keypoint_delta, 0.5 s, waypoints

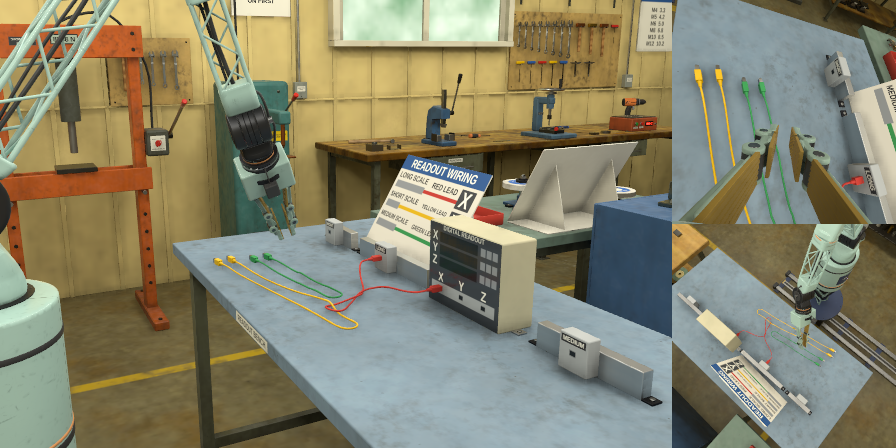R -137 411 1654, 16 81 56, 93 -31 19, 20. Base. Camera 537, 0 24 97, 100 1 0

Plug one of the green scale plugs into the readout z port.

R413554587468494505453485531 B500500500
